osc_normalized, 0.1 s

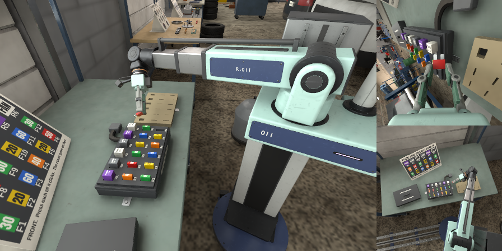R 145 -546 109, 62 40 -68, -64 -24 -73, 28. Base. Camera 646 -88 537, -71 -35 -62, -44 90 0

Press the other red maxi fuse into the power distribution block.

[0.011, 0.074, 0.019, 0.213, 0.054, -0.196, 0.49, 0.000, 0.000, 0.000]
